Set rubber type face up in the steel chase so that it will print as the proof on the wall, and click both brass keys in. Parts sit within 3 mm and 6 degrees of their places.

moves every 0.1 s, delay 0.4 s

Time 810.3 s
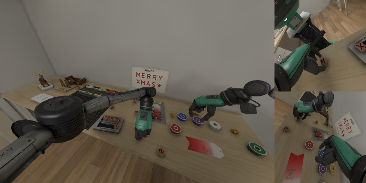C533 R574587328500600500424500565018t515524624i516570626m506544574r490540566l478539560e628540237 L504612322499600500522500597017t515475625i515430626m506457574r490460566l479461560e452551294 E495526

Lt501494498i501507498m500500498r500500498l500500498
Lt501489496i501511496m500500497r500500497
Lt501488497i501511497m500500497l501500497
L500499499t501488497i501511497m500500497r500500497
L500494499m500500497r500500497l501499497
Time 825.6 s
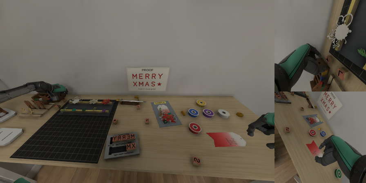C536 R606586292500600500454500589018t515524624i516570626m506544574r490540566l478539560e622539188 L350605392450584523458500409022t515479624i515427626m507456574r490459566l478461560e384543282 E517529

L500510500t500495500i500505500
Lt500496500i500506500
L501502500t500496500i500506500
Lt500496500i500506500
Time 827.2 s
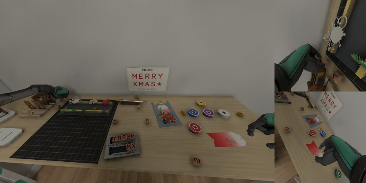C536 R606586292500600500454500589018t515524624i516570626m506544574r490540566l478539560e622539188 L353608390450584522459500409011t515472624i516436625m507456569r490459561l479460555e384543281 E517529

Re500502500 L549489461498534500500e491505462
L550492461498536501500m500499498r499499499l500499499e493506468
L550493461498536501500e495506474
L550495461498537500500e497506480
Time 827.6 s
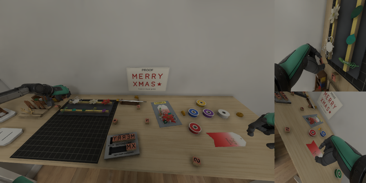C536 R606586292500600500454500589018t515524624i516570626m506544574r490540566l478539560e622539188 L371599377459583537431499427011t515472624i516436625m507456565r490459557l479460552e375541262 E517529

L550497461498537500500e499507486
L550498462498538501500e500506491
L550498462499538501500
L550498463499537500500
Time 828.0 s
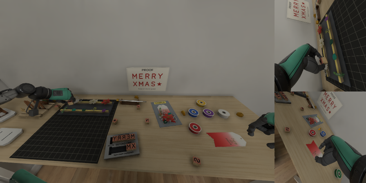C536 R606586292500600500454500589018t515524624i516570626m506544574r490540566l478539560e622539188 L390597363476583550407496463012t515472624i516436625m507455563r490458556l479459551e374543252 E517529

L549499463499537500500
L550500463499537501500
L550501463500536501500
L551502464500535501500
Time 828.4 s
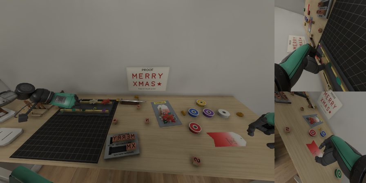C536 R606586292500600500454500589018t515524624i516570626m506544574r490540566l478539560e622539188 L411595348503583555401493515012t515472624i516436625m507455563r490458556l478459551e373545247 E517529

L551503464500535501500
L551503464500534500500
L551504464500532500500
L551506465500530500500
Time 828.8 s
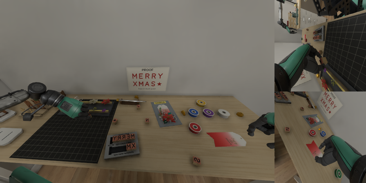C536 R606586292500600500454500589018t515524624i516570626m506544574r490540566l478539560e622539188 L434596330530583547425491565012t515472624i516436625m507455563r490458556l478459551e373544251 E517529

L550508465500527500500
L549509466500523500500
L543510470500516500500
L535510475500510499500
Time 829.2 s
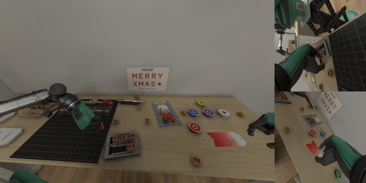C536 R606586292500600500454500589018t515524624i516570626m506544574r490540566l478539560e622539188 L453597317545583532457489589012t515472624i516436625m507455563r490458556l478459551e375543259 E517529

L525509481500505499500
L516508487e505497512
L508504494
L502501499
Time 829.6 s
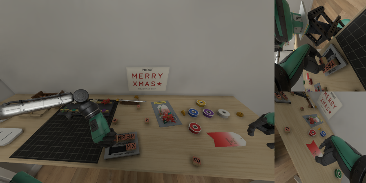C536 R606586292500600500454500589018t515524624i516570626m506544574r490540566l478539560e622539188 L472601303551584518484489598012t515472624i516436625m507455563r490458556l478459551e379541273 E517529

hold
hold
hold
L500503502501500498500
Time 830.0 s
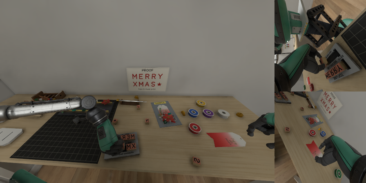C536 R606586292500600500454500589018t515524624i516570626m506544574r490540566l478539560e622539188 L478604299552584517487489598012t515472624i516436625m507455563r490458556l478459551e382541279 E517529

L500507503501499497500
L500509502
L501509501
L501508500
L501507500
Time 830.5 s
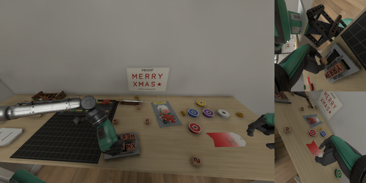C536 R606586292500600500454500589018t515524624i516570626m506544574r490540566l478539560e622539188 L478605299553583517487488598012t515472624i516436625m507455563r490458556l478459551e382541279 E517529

L501504498
L501502497
L500501498497500500500
L500501501493500499500t502488497r500499499l500499500
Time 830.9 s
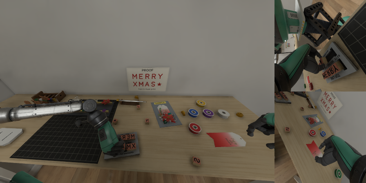C536 R606586292500600500454500589018t515524624i516570626m506544574r490540566l478539560e622539188 L479609300555582518486488598012t515472624i516436625m507455563r490458556l478459551e382542279 E517529

L500502503491500499500
L501503503492500499500
L502504502
L502503501
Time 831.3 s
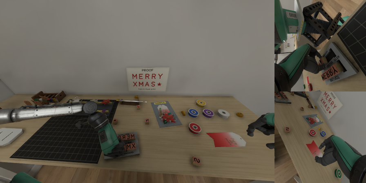C536 R606586292500600500454500589018t515524624i516570626m506544574r490540566l478539560e622539188 L479610299555582517485489598012t515472624i516436625m507455563r490458556l478459551e383542280 E517529

L501502501499500500500
hold
L500500500
hold
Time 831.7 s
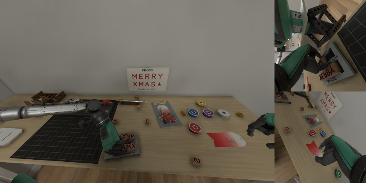C536 R606586292500600500454500589018t515524624i516570626m506544574r490540566l478539560e622539188 L480611300556583508485500599012t515472624i516436625m507455563r490457556l478458551e385542283 E517529

hold
Lt501494499i501506499
Lt499500500i500501500
Lt500501500i500499500
Lt500502500i500499500
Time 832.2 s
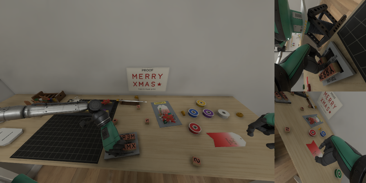C536 R606586292500600500454500589018t515524624i516570626m506544574r490540566l478539560e622539188 L480612300556583508485501599011t515472624i516436625m507455563r490457556l478458551e385543284 E517529

Lt500502500i500498500
Lt500503500i500497500
hold
Lt500501500i500498500m500501504r500501504l501502502
Lm500501505l501502503
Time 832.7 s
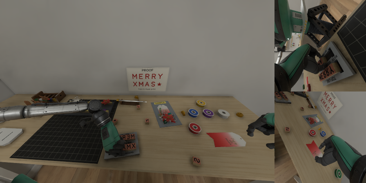C536 R606586292500600500454500589018t515524624i516570626m506544574r490540566l478539560e622539188 L480612300556583508485501599015t515474624i515434626m507455563r490457556l478458551e385543284 E517529

Lr500501504
L500496500
L500488500l500500501
L506482499500498501500t500503500i500497500m500500502r500500502l500500502
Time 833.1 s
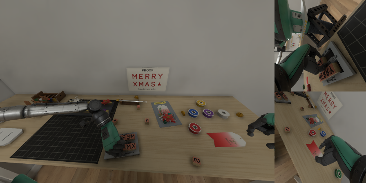C536 R606586292500600500454500589018t515524624i516570626m506544574r490540566l478539560e622539188 L480612300556583508485501599017t515476624i515431626m507456565r490458558l478459552e385543284 E517529

L516481497500495503500m500500504r500501503l500501502
L531484495499489506500m499500505r500502503l501501503e511492517
L546487492498482509500m499500504r500501503e521487529
L556489491496477512500
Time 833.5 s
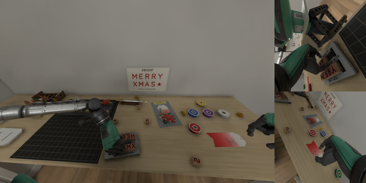C536 R606586292500600500454500589018t515524624i516570626m506544574r490540566l478539560e622539188 L480609300556583508485501599018t515476624i515431626m507456568r490459560l478460555e385542283 E517529

L562491489494474513500m500500502r500500502l500500502
L564493489493472513500
L564496489491471512500r500500501e567469540
L564498490490472510500e574466532
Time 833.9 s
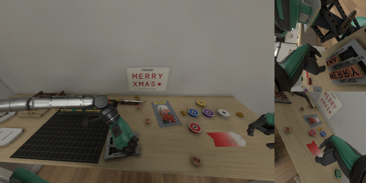C536 R606586292500600500454500589018t515524624i516570626m506544574r490540566l478539560e622539188 L494603298544588515467500594022t515479624i516428626m506456573r490460564l479461558e390539290 E517529

Re500500500 L564499491490473509500
L563502491489474508500
L563501492490476506500
L555506492491480505500
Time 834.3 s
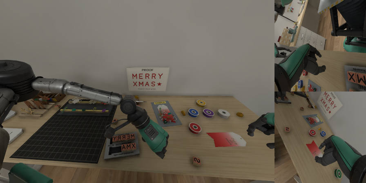C536 R606586292500600500454500589018t515524624i516570626m506544574r490540566l478539560e622539188 L518601294519597517434500575022t515479624i516428626m506456574r490460566l479461559e413530308 E517529

L547506494493485503500
L536506496496491501500
L525506497498495500500
L515504498
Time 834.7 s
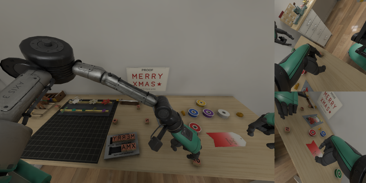C536 R606586292500600500454500589018t515524624i516570626m506544574r490540566l478539560e622539188 L543602289503600506412500548022t515479624i516428626m506456574r490460566l479461559e444519314 E517529

hold
hold
hold
hold
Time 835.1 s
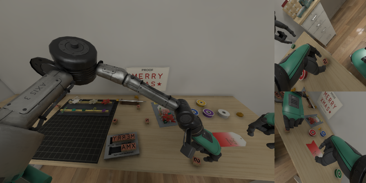C536 R606586292500600500454500589018t515524624i516570626m506544574r490540566l478539560e622539188 L556604287499600500407499537022t515479624i516428626m506456574r490460566l479461559e460520312 E517529

L500500500
hold
hold
L498505499500501499500
L497510498
